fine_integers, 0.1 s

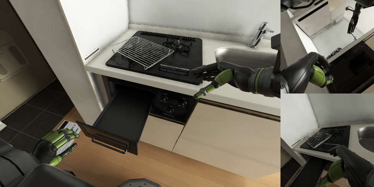R 434 -44 319, -9 76 -64, 99 11 -1, 96, tips 15 -12 123, 21 106 124, 4 106 125, -13 107 122, -28 104 102. L 190 318 132, 85 -18 -50, -48 12 -87, 30, tips 15 -24 124, 21 -69 125, 5 -69 125, -13 -70 122, -27 -72 109. Camera 96 28 575, 66 23 -72, 33 -94 0
43430,-4366,31851,-15948,-17711,-7354,9600,1493,-1201,12307,2112,10563,12425,394,10632,12533,-1255,10667,12163,-2815,10435,10223,18983,31778,13218,-14194,17813,-10222,2971,1538,-2444,12440,2065,-6945,12531,465,-6886,12484,-1270,-7005,12150,-2739,-7194,10909

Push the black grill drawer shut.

43421,-4360,31856,-15946,-17705,-7361,9600,1492,-1200,12307,2112,10562,12425,393,10631,12533,-1256,10665,12164,-2815,10434,10224,18049,29307,9062,-14929,17685,-9436,2982,1520,-2398,12418,2062,-6949,12529,463,-6890,12481,-1286,-7021,12156,-2733,-7211,10910
